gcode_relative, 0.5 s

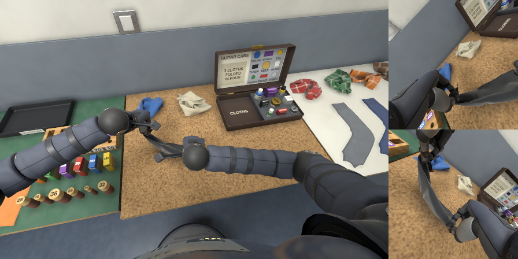R 426 -33 82, 0 1 -100, 100 -7 0, 0, tips 16 41 122, 17 55 124, 7 45 63, -10 43 56, -22 42 51. L 519 118 145, 0 0 -100, -97 25 0, 0, tips 16 -40 123, 17 -53 125, 7 -45 63, -10 -43 56, -22 -42 51. Base. Head -8 55. Camera 121 -10 692, 57 -8 -82, -14 -99 0

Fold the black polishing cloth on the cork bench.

T1 G91 G1 X39.3 Y-42.2 Z38.6 A0.0 B-0.1 C4.8 S0.0
T2 G91 G1 X16.9 Y-14.0 Z15.2 A0.0 B0.0 C-0.6 S0.0
